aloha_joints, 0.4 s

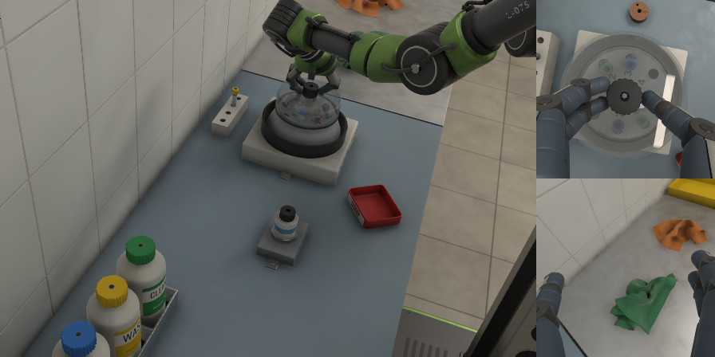R joints 58 -3 113 56 -70 57, 453 -606 360, 60 -60 -54, -72 -69 -4, 126, tips 0 -75 146, 12 74 147, -12 74 147. L joints -27 30 52 41 -104 25, 520 -139 180, 7 -45 -89, -99 -10 -2, 32, tips 0 25 145, 12 -24 146, -12 -24 146. Torso joints 830. Base. Camera 295 1102 973, 18 -74 -65, -94 -32 11
[-0.470, 0.518, 0.916, 0.710, -1.809, 0.431, 0.25, 0.000, 0.025, 0.145, 0.012, -0.024, 0.146, -0.012, -0.024, 0.146, 1.015, -0.055, 1.977, 0.972, -1.227, 0.997, 1.00, 0.000, -0.075, 0.146, 0.012, 0.074, 0.147, -0.012, 0.074, 0.147, 0.830, 0.000, 0.000, 0.000]

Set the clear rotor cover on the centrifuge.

[-0.564, 0.400, 1.169, 0.678, -1.540, 1.174, 0.31, 0.000, 0.028, 0.145, 0.012, -0.027, 0.146, -0.012, -0.028, 0.146, 1.016, -0.054, 1.976, 0.973, -1.227, 0.996, 1.00, 0.000, -0.075, 0.146, 0.012, 0.074, 0.147, -0.012, 0.074, 0.147, 0.830, 0.000, 0.000, 0.000]
